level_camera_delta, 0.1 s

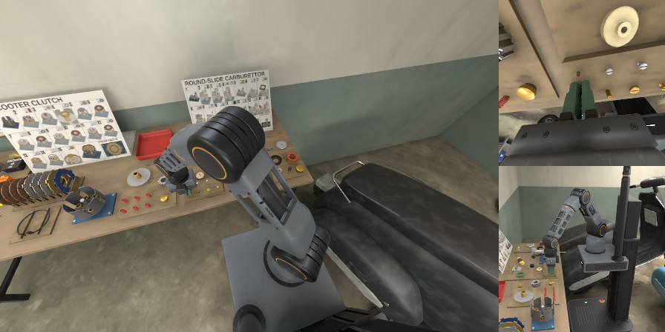R -250 615 330, 0 100 0, 96 0 27, 6. Base. Head -17 54. Camera 650, 0 80 59, 100 0 0

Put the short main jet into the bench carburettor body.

R500494500500500500495 B500500500
